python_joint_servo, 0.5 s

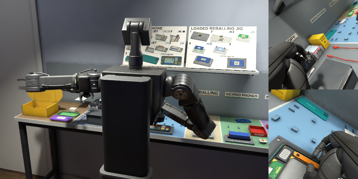R joints 27 26 -58 115 8 -79 71, 452 -23 23, 1 22 -98, 100 -5 0, 8, tips 14 24 91, 15 54 92, 6 36 62, -8 34 56, -18 33 50. L joints 93 108 -107 110 135 -42 -56, 385 419 172, 15 -30 -94, -81 51 -29, 39, tips 12 -4 96, 12 -74 97, 5 -36 62, -8 -33 55, -18 -33 49. Torso joints 769. Base. Camera -1007 -287 667, 93 26 -26, 27 -96 0
right.servo_j([0.469, 0.457, -1.014, 2.010, 0.132, -1.387, 1.236])
right.gripper.move(0.008)
right.move_thumb(0.014, 0.024, 0.091)
right.move_index(0.015, 0.054, 0.092)
right.move_middle(0.006, 0.036, 0.062)
right.move_ring(-0.008, 0.034, 0.056)
right.move_little(-0.018, 0.033, 0.050)
left.servo_j([1.627, 1.889, -1.867, 1.911, 2.357, -0.738, -0.978])
left.gripper.move(0.039)
left.move_thumb(0.012, -0.004, 0.096)
left.move_index(0.012, -0.074, 0.097)
left.move_middle(0.005, -0.036, 0.062)
left.move_ring(-0.008, -0.033, 0.055)
left.move_little(-0.018, -0.033, 0.049)
torso.move(0.769)
base.move(0.000, 0.000, 0.000)

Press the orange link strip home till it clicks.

right.servo_j([0.644, 0.535, -1.181, 2.062, 0.256, -1.414, 1.394])
right.gripper.move(0.038)
right.move_thumb(0.013, 0.004, 0.097)
right.move_index(0.013, 0.075, 0.098)
right.move_ring(-0.009, 0.034, 0.055)
left.servo_j([1.627, 1.888, -1.871, 1.910, 2.359, -0.736, -0.982])
left.move_thumb(0.013, -0.004, 0.096)
left.move_index(0.013, -0.075, 0.097)
left.move_ring(-0.008, -0.034, 0.055)
torso.move(0.770)
